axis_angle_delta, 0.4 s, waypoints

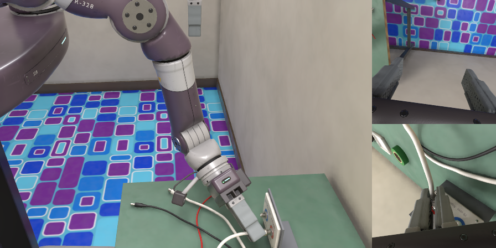R 561 -250 860, 55 -63 -55, -6 63 -78, 11. L 446 171 1119, 0 0 -100, 0 100 0, 94. Base. Camera 450 -711 1410, -3 83 -55, 100 2 -1

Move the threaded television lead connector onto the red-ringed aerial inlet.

right position: 0.4 0.0 0.0; rotation: 1.00 0.06 -0.01 23.4; gripper: 0.8
left position: 0.1 0.0 0.0
base: 0.0 0.0 0.0
